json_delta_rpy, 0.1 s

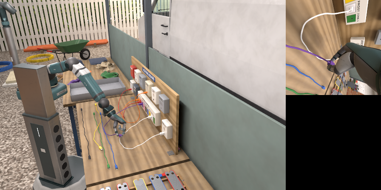R -103 -706 99, -57 -22 -79, 53 -84 -15, 5, tips 16 33 123, 16 61 124, 7 45 63. Base. Camera -1245 -1406 964, 83 38 -40, 40 -92 -4

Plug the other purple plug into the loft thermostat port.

{"arm": {"position": {"x": 15.0, "y": 10.8, "z": -2.9}, "rotation": {"roll": 1.0, "pitch": 1.9, "yaw": 3.5}, "grip": 0.00}}
